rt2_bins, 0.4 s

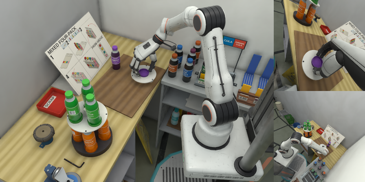R 382 -431 87, 3 2 -100, 92 40 3, 55, tips 21 27 176, 34 103 178, 9 104 178, -14 59 81, -31 59 73. Camera 360 670 1125, 4 -67 -74, -100 -6 0

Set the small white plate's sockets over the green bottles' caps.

0 128 128 136 128 128 128 179 128 128 128 128 128 128 128 128 128 128 129 127 128 128 128
